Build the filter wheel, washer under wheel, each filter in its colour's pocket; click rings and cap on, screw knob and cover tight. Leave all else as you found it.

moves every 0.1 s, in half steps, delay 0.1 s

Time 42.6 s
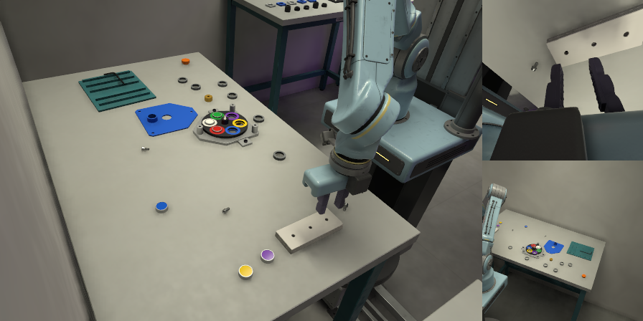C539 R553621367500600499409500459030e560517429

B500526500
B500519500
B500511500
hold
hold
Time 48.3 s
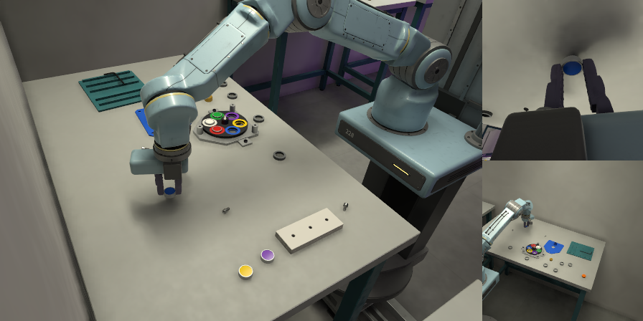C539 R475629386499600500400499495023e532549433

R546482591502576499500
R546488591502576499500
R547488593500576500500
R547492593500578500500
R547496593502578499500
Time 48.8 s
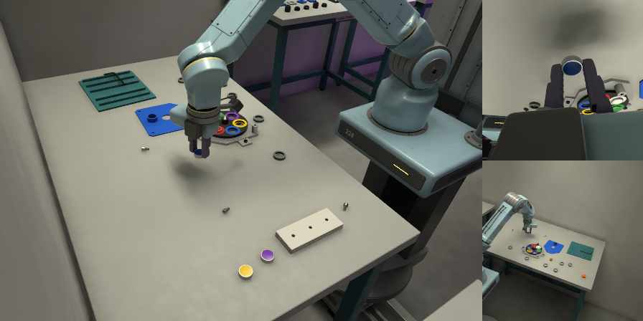C539 R487624411499600500422499562023e541527447

R546500591502576499500
R544502592502576499500
R542506585500570500500
R537510573500562500500
R525514552502546499500
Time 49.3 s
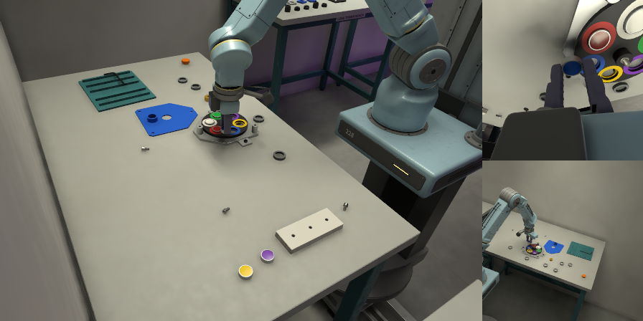C539 R499625435499600500480499598023e550514455

R513516531502526499500
R507512512500510500500
hold
R500498500
hold
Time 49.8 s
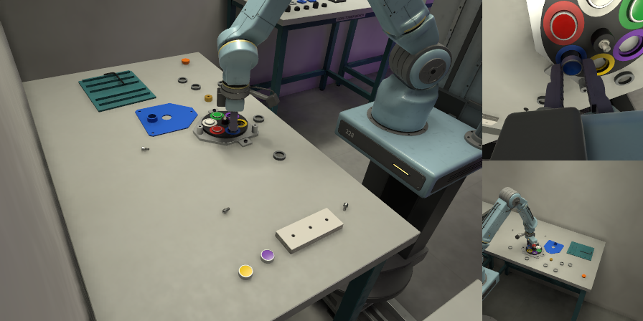C539 R502628441499600501497499600023e551513456

hold
hold
R500508500
R500514500497500499500
R499516498
R498512501
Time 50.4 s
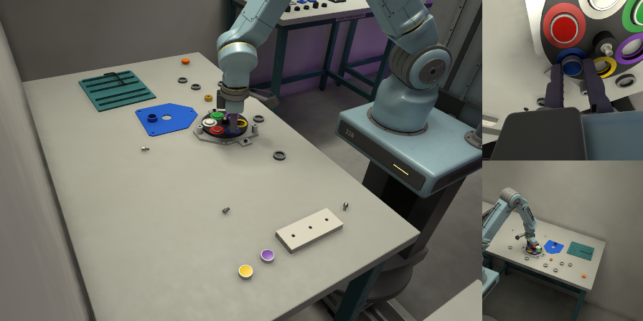C539 R502630441500600500497500600023e550514457

hold
R500502500
hold
hold
R500500500500500500510
R500500500500500500507
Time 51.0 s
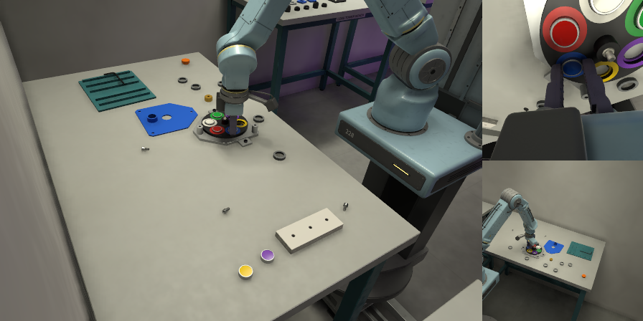C539 R502631441500600500497500600023e549515457

hold
hold
hold
R501500497
R500496496
R500492496
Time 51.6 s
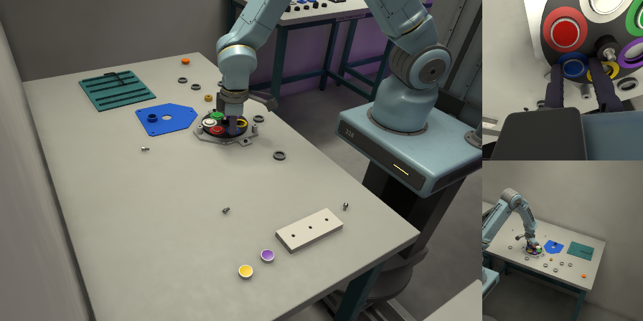C539 R502631441500600500497500600030e549515456

R501488495
R505484476
R508480454
R512482429
R515488410
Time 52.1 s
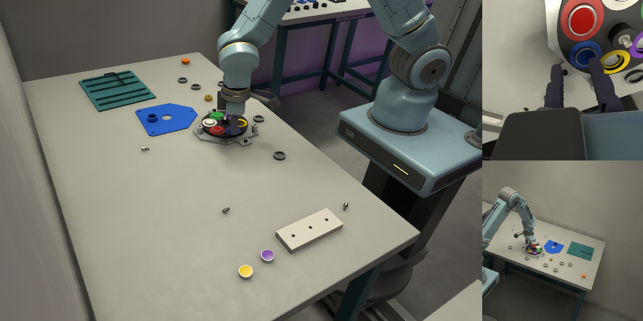C539 R503628437500600500497500600030e552513454

R518492400
R520494399
R518496400
R518498400
R518500400
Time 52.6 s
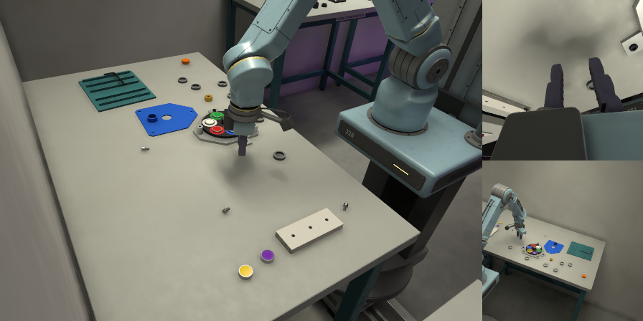C539 R508625409500600500497500600030e556514438

R520500399e509520447
R518500400e507522448
R517502398e509526444
R517504400501500502500e511530443
R519506401
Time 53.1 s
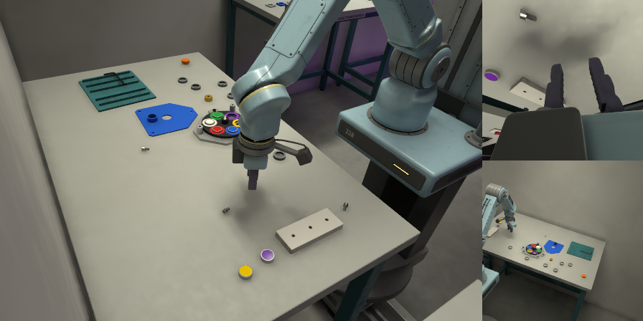C539 R513625381500600500497500600030e558520423

R520506399
R517510400
R516512408
R514514420
R510516446
